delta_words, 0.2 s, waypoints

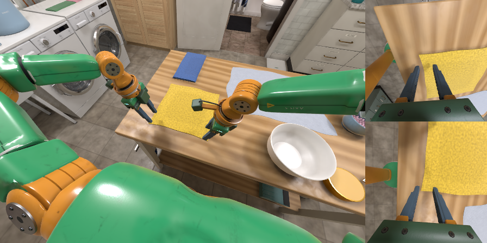R 90 408 205, -16 98 15, 32 -9 94, 35. L -123 408 279, 24 97 2, 31 -10 94, 35. Camera 464, 0 85 52, 100 0 0

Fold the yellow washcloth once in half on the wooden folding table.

R down 19 near 1 L left 3 down 18 near 3
